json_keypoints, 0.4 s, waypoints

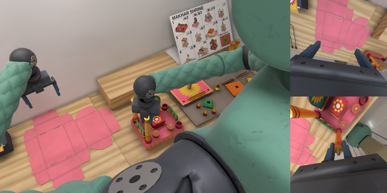R 525 -25 217, 0 0 -100, -71 -71 0, 24. L 809 304 318, 0 0 -100, 0 -100 0, 110. Base. Camera 7 294 1043, 57 -35 -74, -56 -83 -4
{"right": {"points": [525.0, -25.3, 336.6, 540.0, -9.9, 216.5, 509.2, -40.9, 216.6]}, "left": {"points": [809.0, 303.7, 437.6, 808.7, 238.6, 317.7, 808.7, 368.6, 317.5]}, "base": [0.0, 0.0, 0.000]}

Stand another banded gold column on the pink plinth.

{"right": {"points": [525.4, -25.8, 319.6, 531.7, -18.5, 199.6, 517.2, -33.3, 199.7]}, "left": {"points": [809.1, 303.3, 437.5, 808.9, 238.5, 317.4, 808.9, 368.5, 317.5]}, "base": [-0.1, -0.2, -0.001]}
